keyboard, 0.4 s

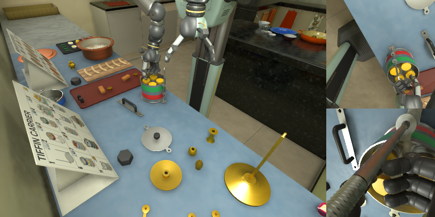R -80 471 784, -24 93 -27, 61 36 70, 0, tips 0 0 148, 23 11 108, 0 11 108, -23 11 108. L 104 275 595, 0 100 1, -98 0 -18, 126, tips 0 85 139, 23 -84 140, 0 -84 140, -23 -84 140. Base. Camera 1456, 1 67 75, 100 -2 0

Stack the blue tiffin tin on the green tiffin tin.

R> d14 r32 thumb 0 3 -3
